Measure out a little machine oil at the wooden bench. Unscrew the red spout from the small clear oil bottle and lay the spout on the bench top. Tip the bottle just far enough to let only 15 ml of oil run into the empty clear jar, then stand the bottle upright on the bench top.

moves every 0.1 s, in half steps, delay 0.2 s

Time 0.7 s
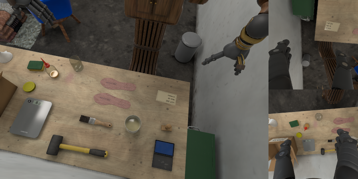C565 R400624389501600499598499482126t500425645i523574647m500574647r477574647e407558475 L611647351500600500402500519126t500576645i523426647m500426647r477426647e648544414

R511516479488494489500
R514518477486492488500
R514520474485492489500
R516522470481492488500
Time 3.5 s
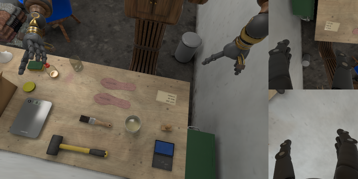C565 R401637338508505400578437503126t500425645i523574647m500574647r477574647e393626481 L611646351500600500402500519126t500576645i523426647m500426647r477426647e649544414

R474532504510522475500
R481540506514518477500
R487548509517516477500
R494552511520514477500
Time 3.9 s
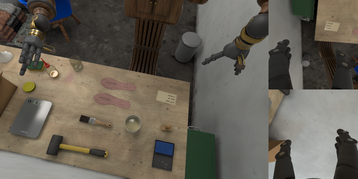C565 R395643338492511401563424487126t500425645i523574647m500574647r477574647e394632481 L611647351500600500402500519126t500576645i523426647m500426647r477426647e649544414

R502558511522512477500
R511560515524508476500
R516558518525506474500
R510544518527510470500
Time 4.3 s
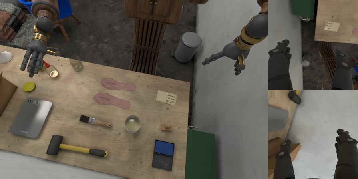C565 R394656341485527405547417469126t500425645i523574647m500574647r477574647e396638482 L611647351500600500402500519126t500576645i523426647m500426647r477426647e649544414

R495518515527518462500
R477488516528528456500
R466474520526532460500 L500500500
R463476525527524479500
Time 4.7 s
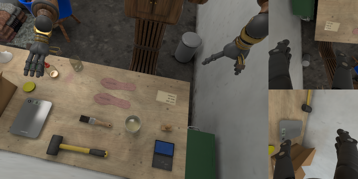C565 R394664344486549414520416449126t500425645i523574647m500574647r477574647e396639480 L611647351500600500402500519126t500576645i523426647m500426647r477426647e649544414

R460488531531510502500
R462498532535494517500
R469504531533486521500
R473504530530482521500
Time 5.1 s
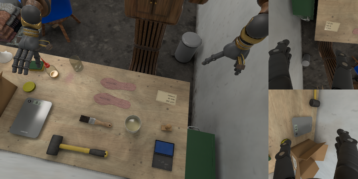C565 R387660349481566427502426433126t500425645i523574647m500574647r477574647e394634477 L611647351500600500402500519126t500576645i523426647m500426647r477426647e649544414

R477502531530478518500
R481502533530478516500
R486502532529478514500
R489500529528476513500
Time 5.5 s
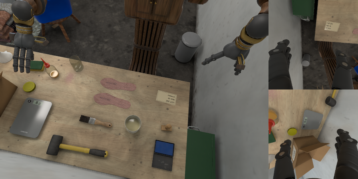C565 R380661357479580444525449418126t500425645i523574647m500574647r477574647e394635474 L611647351500600500402500519126t500576645i523426647m500426647r477426647e649544414

R491498529525476510500
R494496529525476507500
R497496530524476505500
R499496528521476502500
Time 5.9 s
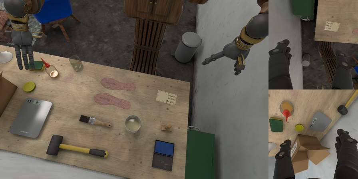C565 R378662363481587455541466416126t500425645i523574647m500574647r477574647e394636471 L611647351500600500402500519126t500576645i523426647m500426647r477426647e649544414

R497496527520476501500
R501492528518476502500
R503490530517478501500 L501498504
R500492527514480501500 L499498499
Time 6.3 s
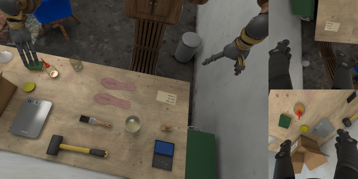C565 R378661369487594469560482422126t500425645i523574647m500574647r477574647e395637468 L612647351500600500402500519126t500576645i523426647m500426647r477426647e649544414

R499496520513482499500 L496500496
R499496517513482499500
R502494517511484498500
R503492516509486498500 L503498503
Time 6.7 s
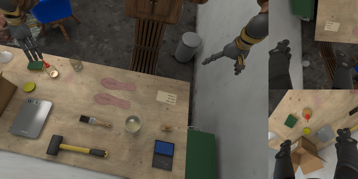C565 R378660375490597476570490429126t500425645i523574647m500574647r477574647e394636468 L611647351500600500402500519126t500576645i523426647m500426647r477426647e648543414

R505492512507486499500 L504498504
R505494506507488499500 L503500500
R504498504506492497500
R501500504504494499500
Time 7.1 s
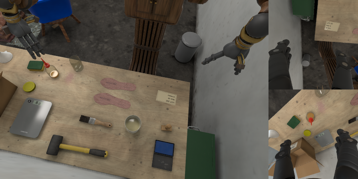C565 R379658379494598482578494438126t500425645i523574647m500574647r477574647e395637466 L611647351500600500402500519126t500576645i523426647m500426647r477426647e648544414

hold
hold
R501496504500500500500
hold
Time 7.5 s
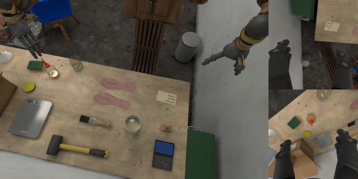C565 R379658379495599485580495441126t500425645i523574647m500574647r477574647e395638464 L611647351500600500402500519126t500576645i523426647m500426647r477426647e648544414

R500500500
L501500501
R499500501
L500498503
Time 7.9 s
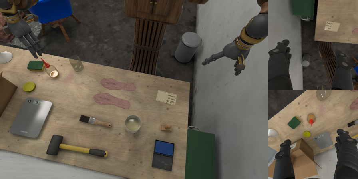C565 R379658379495599485580495441126t500425645i523574647m500574647r477574647e395637464 L611647351500600500402500519126t500576645i523426647m500426647r477426647e648544414

Rr500504499
Rr500512494
Rr500518490
R501500499r500518489
